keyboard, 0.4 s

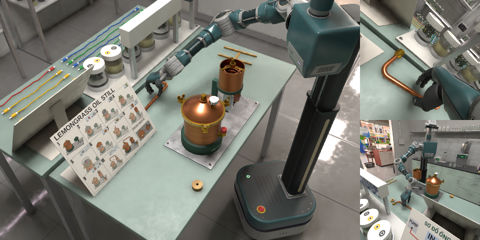R -134 1203 1324, 0 100 1, -86 0 51, 29, tips 15 25 125, 24 69 125, 6 69 125, -10 40 66, -21 39 59. Base. Camera 1250, -1 73 69, 100 1 0

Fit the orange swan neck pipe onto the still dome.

> a7 f19 s9 x1
